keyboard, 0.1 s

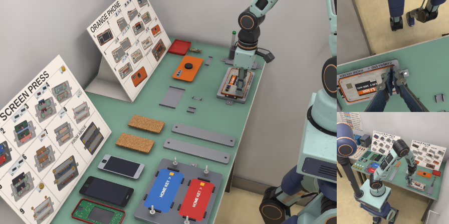R 269 890 1180, 0 100 0, -33 0 -94, 3. Base. Camera 933, 1 64 76, 100 -2 0

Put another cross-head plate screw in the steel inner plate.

> d1 x3
